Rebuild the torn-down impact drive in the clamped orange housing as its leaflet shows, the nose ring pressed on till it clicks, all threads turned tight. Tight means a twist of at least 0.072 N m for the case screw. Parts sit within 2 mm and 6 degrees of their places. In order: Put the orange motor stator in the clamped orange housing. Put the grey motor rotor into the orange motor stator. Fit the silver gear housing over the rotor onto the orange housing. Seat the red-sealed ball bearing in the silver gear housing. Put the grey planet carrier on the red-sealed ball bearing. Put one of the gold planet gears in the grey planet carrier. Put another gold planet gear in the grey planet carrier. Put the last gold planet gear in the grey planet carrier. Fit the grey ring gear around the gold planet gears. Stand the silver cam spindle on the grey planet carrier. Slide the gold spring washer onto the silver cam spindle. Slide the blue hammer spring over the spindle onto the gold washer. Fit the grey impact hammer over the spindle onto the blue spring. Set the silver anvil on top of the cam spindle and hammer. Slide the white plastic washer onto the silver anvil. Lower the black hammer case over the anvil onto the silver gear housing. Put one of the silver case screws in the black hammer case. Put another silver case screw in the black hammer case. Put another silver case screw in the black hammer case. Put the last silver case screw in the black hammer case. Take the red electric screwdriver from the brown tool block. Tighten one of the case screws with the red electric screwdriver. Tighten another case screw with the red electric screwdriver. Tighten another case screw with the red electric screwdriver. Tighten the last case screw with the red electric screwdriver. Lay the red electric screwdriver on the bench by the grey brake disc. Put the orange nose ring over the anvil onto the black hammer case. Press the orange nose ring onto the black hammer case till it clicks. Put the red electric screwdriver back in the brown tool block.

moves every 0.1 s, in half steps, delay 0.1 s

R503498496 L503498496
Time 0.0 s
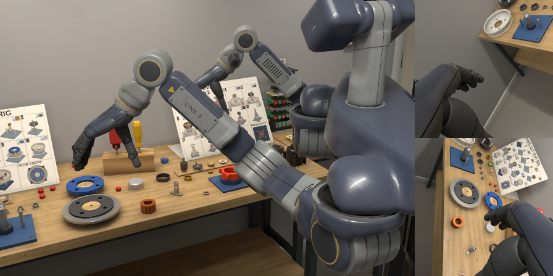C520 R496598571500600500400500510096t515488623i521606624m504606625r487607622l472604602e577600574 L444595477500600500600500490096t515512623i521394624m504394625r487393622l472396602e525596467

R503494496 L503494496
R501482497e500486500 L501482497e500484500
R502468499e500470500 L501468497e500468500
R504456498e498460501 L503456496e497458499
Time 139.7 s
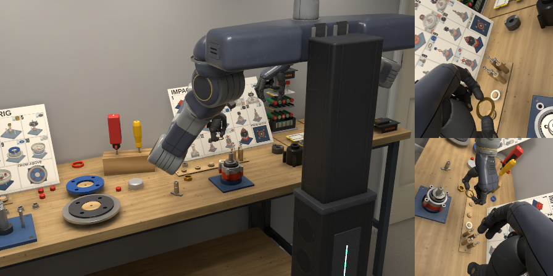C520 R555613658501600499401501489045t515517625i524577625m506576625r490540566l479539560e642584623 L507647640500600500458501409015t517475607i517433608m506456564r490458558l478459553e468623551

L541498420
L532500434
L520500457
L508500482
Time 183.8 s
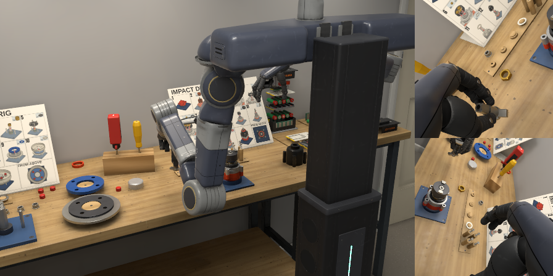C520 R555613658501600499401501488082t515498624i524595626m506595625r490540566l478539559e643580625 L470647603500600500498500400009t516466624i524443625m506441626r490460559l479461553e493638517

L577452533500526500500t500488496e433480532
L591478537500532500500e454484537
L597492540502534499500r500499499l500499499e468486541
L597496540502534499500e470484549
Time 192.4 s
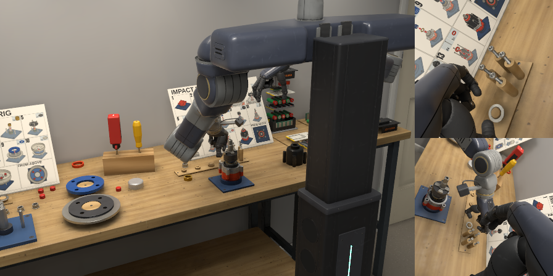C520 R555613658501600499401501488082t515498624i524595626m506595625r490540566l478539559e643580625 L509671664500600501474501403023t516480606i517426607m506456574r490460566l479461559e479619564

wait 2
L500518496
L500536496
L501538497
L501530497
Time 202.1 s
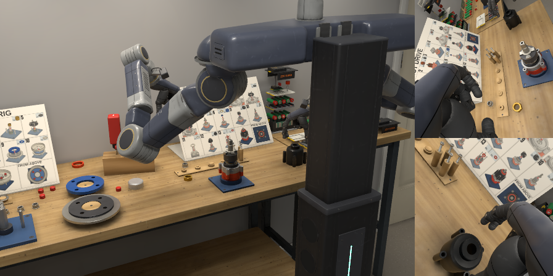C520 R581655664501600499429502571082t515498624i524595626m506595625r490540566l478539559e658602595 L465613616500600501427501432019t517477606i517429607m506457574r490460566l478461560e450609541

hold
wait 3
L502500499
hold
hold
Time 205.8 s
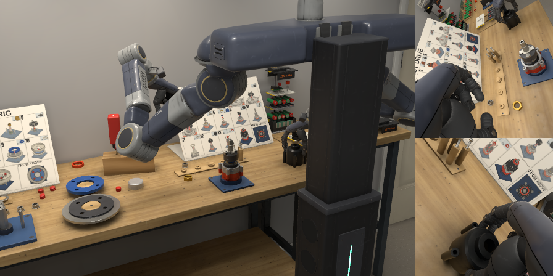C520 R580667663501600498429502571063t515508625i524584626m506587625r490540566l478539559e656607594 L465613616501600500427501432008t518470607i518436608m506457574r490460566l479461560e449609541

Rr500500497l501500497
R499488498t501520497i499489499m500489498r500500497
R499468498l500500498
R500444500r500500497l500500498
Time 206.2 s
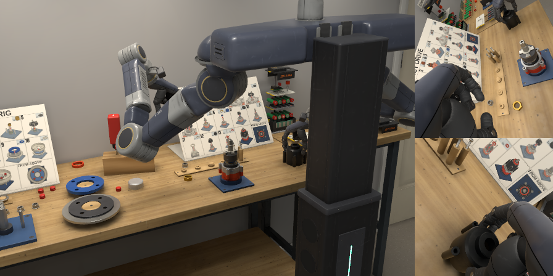C520 R580667663501600498429502571059t515511625i524585626m506586625r490540562l479539556e656607594 L465613616501600500427501432008t518470607i518436608m506457574r490460566l479461560e449609541

R499422498l500501498
R499408498r500500497l500501498e514460522
R499400498e514452526
R497398499r499501498l500501498e513452527
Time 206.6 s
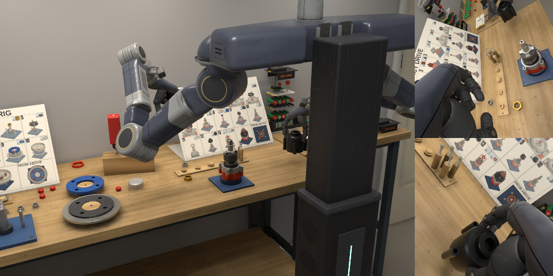C520 R580651663501600499429502571059t515511624i524584626m506585625r491540559l479540554e659601596 L465613616501600500427501432008t518470607i518436608m506457574r490460566l479461560e449609541

R497398499e511452528
R496398497e507450528
R493398495r500501499l500501499e503448530
R478410485500502500500e496450534
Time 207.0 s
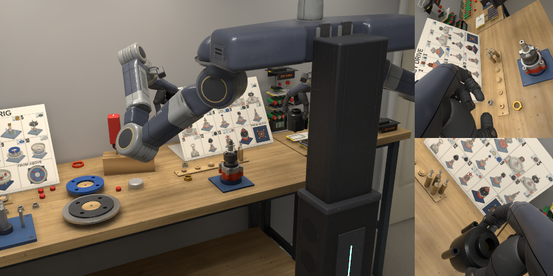C520 R579626663501600499429502571059t515511624i524584626m506585625r490541557l478541552e661587604 L465613616501600500427501432008t518470607i518436608m506457574r490460566l479461560e449609541

R453430469500504500500e485456543
R433454457500506500500t500520497r500502499
R421480448500506500500
R415494446500506500500
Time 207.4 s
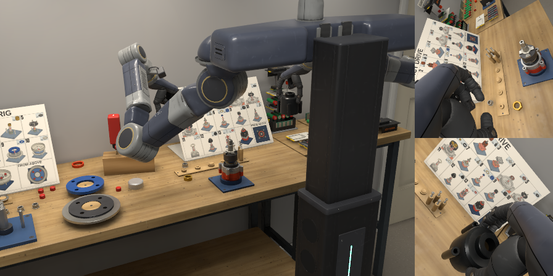C520 R568613657501600499432502573059t515511624i524584626m506585625r490543556l478542551e656580614 L465613616500600500427501432008t518470607i518436608m506457574r490460566l479461560e449609541

R415498444500506500500e440486561
R416498443498506501500e431480561
R416498443498506501500
R416498443500506500500
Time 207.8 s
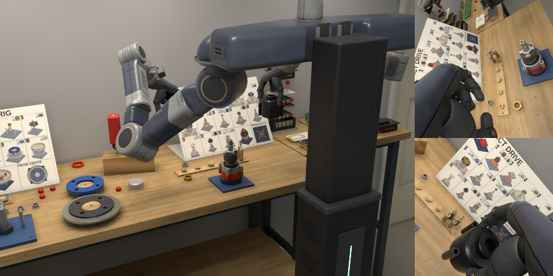C520 R551613646501600498435502576059t515511624i524584626m506585625r490543556l478542551e646578624 L464613616500600500427501432008t518470607i518436608m506457574r490460566l479461560e449609541

R416498443500506500500
R416498443500506500500e392488544
R417500445500506500500e389486534
R421508448500506500500e392492523
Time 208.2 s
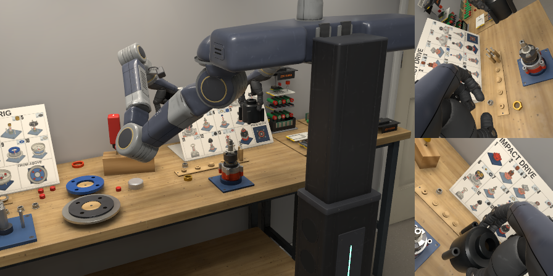C520 R533613634501600498438503579059t514511624i524584626m506585625r490543556l478542551e623576635 L464613616501600500427501432008t518470607i518436608m506457574r490460566l479461560e449609541

R429522450498506501500e401504511
R447534463e428514501
R474540478e463522495
R493532492e488516495
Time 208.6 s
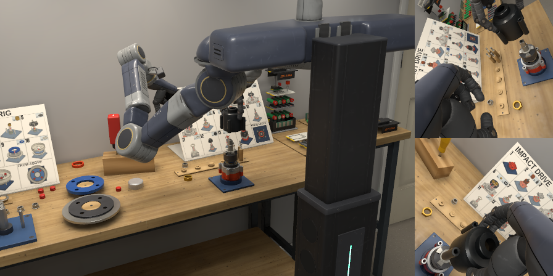C520 R517618625502600497441503581059t514511624i524584626m506585625r490543556l478542551e603576638 L464613616501600501427501432008t518470607i518436608m506457574r490460566l479461560e449609541

R503514496
Rt502520498
hold
hold
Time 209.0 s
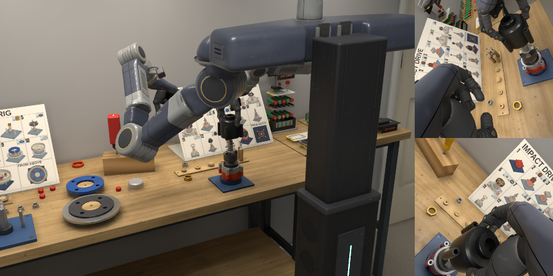C520 R516623623501600497441503581059t515511624i524584626m506585625r490543556l478542551e601578638 L464613616501600501427501432008t518470607i518436608m506457574r490460566l479461560e449609541

hold
hold
R504496500
hold
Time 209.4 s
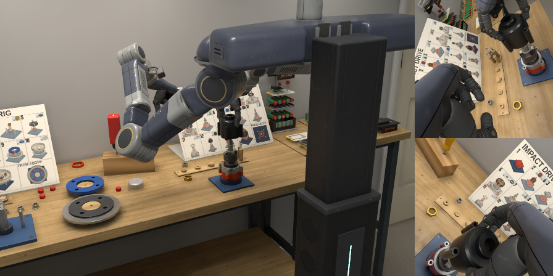C520 R516623623501600497441503581059t515511624i524584626m506585625r490543556l478542551e602578638 L464613616501600501427501432008t518470607i518436608m506457574r490460566l479461560e449609541

hold
R502498499
hold
R502500499
R502510495502502499500
R500520491503502501500
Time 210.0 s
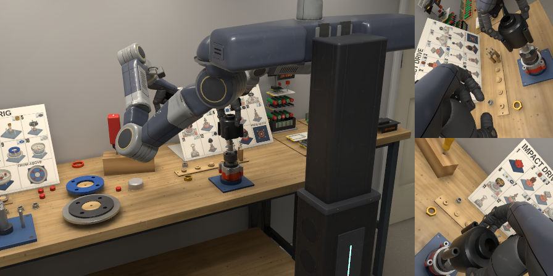C520 R516623624501600497441503581059t515511624i524584626m506585625r490543556l478542551e602578638 L464613616501600501427501432008t518470607i518436608m506457574r490460566l479461560e449609541

R500528491
R502534495
R503544496
R504548498e504518495
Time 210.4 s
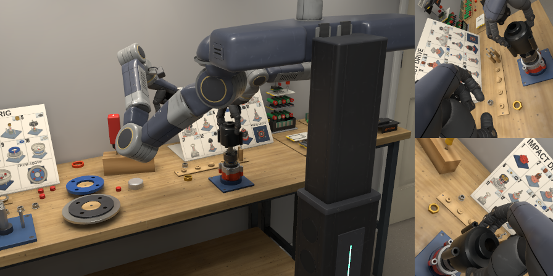C520 R515630623501600498442502581059t515511624i524584626m506585625r490543556l478542551e601582637 L464613616501600501427501432008t518470607i518436608m506457574r490460566l479461560e449609541

R502546499
R502540499
R504536498
R504532500
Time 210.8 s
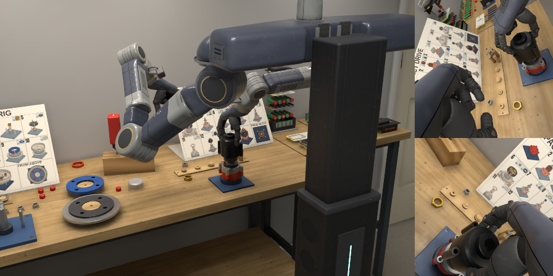C520 R516641622501600498442502581059t515511624i524584626m506585625r490543556l478542551e602587636 L464613616501600501427501432008t518470607i518436608m506457574r490460566l479461560e449609541

R505528502
R504526503
R502524499e499506498
R504520498
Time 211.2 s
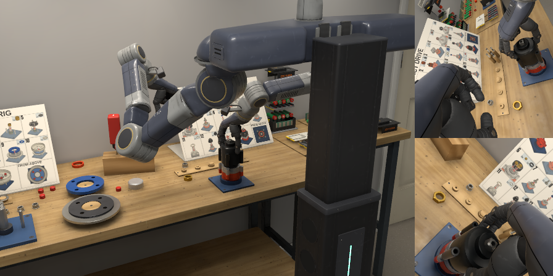C520 R516648623501600498442502581059t515511624i524584626m506585625r490543556l478542551e603591635 L464613616501600501427501432008t518470607i518436608m506457574r490460566l479461560e449609541

hold
R502500499
hold
hold
hold
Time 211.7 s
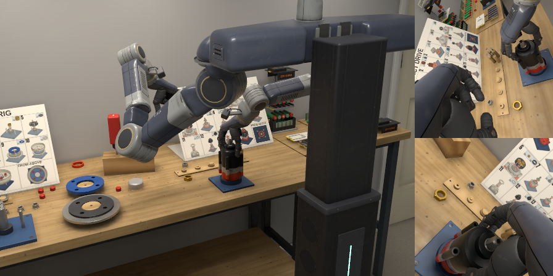C520 R516650623501600498442502581059t515511624i524584626m506585625r490543556l478542551e603591634 L464613616501600501427501432008t518470607i518436608m506457574r490460566l479461560e449609541

R502498499500498500500
hold
R502498499
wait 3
R502500499t500510500i499495500m500495500
Rt500501500i500500501m500499500
Rt500499500i500502500m500502500
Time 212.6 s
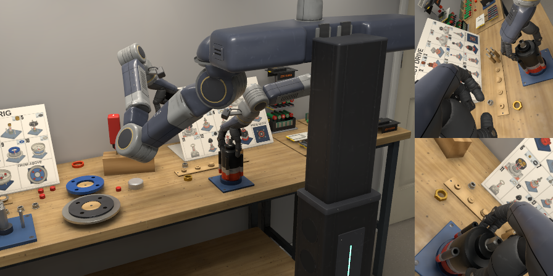C520 R516650623501600498441502581060t515510625i524584626m506585625r490543556l478542551e603591634 L464613616501600501427501432008t518470607i518436608m506457574r490460566l479461560e449609541

Rt500498500i500503500m500503500
Rt500497500i500504500m500504500
Rt500492500i500507500m500507500r500499502l500499501
Rt500493500i500505500m500504500r500496504l501498505
Rt500496500i500502499r500499505l500499503
